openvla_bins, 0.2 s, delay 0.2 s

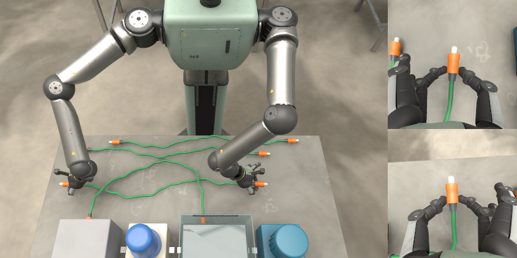R -537 241 1280, -56 38 74, 1 -89 46, 19, tips 0 -19 145, 23 85 141, 0 18 146, -23 83 143. L 266 237 1269, 58 39 72, -3 89 -45, 19, tips 0 20 144, 23 -85 142, 0 -17 146, -23 -85 142. Base. Camera 1286, -1 -50 -86

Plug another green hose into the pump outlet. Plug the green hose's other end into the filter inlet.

148 105 117 128 120 105 7 128 129 127 128 126 130 128 128 128 128 126 129 130 105 119 128 136 151 6 128 127 128 128 132 129 128 128 128 128 132 129 128 128 128
